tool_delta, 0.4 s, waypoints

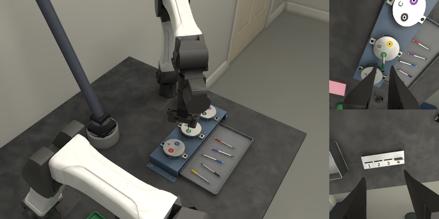R -15 663 221, -2 100 4, 53 -2 84, 75. L 77 662 658, -1 100 0, 94 1 -35, 26. Camera 780, 0 69 72, 100 0 0

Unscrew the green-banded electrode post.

R500500500 L501500500500501596500
